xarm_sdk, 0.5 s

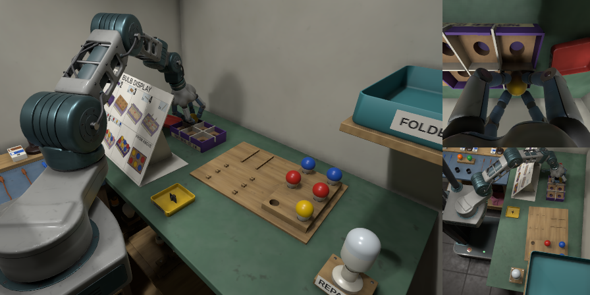R 701 373 72, 40 3 -92, 63 71 30, 36, tips 0 -27 157, 28 0 157, 0 28 157, -27 0 157. Base. Camera 40 -422 533, 63 59 -51, 70 -72 3
arm.set_servo_cartesian([701.4, 373.0, 71.6, 162.0, 15.7, 133.4])
arm.set_gripper_position(192)
arm.move_thumb(0.0, -26.8, 156.6)
arm.move_index(28.1, 0.0, 156.7)
arm.move_middle(0.0, 28.4, 156.6)
arm.move_ring(-27.0, 0.0, 156.7)
base.move(0.0, 0.0, 0.0)

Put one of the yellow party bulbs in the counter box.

arm.set_servo_cartesian([701.5, 372.9, 71.5, 162.1, 15.7, 133.4])
arm.set_gripper_position(217)
arm.move_thumb(0.0, -29.9, 156.9)
arm.move_index(31.1, 0.0, 156.9)
arm.move_middle(0.0, 31.3, 156.7)
arm.move_ring(-30.1, 0.0, 157.1)
base.move(0.1, 0.0, 0.0)
